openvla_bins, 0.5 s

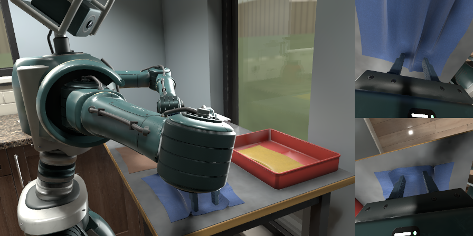R 68 209 695, 7 96 26, -91 17 -37, 46. L -9 168 859, 7 96 27, -91 17 -37, 46. Base. Camera 406, -6 -96 -27

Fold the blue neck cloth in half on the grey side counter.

128 132 129 128 128 128 107 128 131 129 128 128 129 85 128 128 128
